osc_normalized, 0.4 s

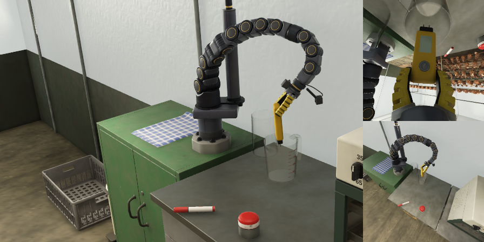R 261 283 262, 7 -64 -77, 99 11 0, 47. Camera 1833 299 856, -91 -21 -37, -19 98 -9

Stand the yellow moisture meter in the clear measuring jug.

[0.008, -0.004, -0.467, 0.011, -0.003, -0.005, 0.15]
